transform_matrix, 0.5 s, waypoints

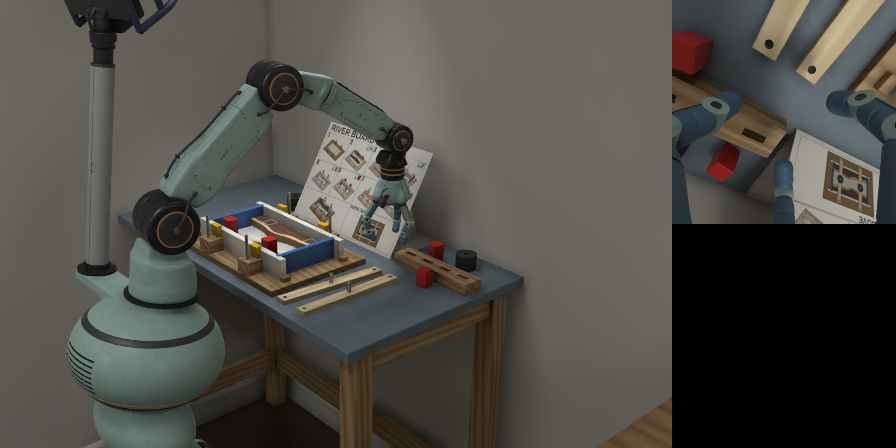R 537 -113 107, -1 0 -100, 0 100 0, 74, tips 0 -45 146, 39 23 147, -39 22 147. Base. Camera -866 -1520 931, 61 70 -37, 75 -66 0
matrix: -1.000 0.005 -0.007 0.537 0.005 1.000 0.001 -0.113 0.007 0.001 -1.000 0.107; gripper: 0.074; thumb: 0.000 -0.045 0.146; index: 0.039 0.023 0.147; middle: -0.039 0.022 0.147
base: 0.000 0.000 0.000

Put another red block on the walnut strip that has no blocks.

matrix: -0.968 0.249 0.000 0.596 0.249 0.968 -0.004 -0.215 -0.001 -0.004 -1.000 0.098; gripper: 0.075; middle: -0.040 0.022 0.147
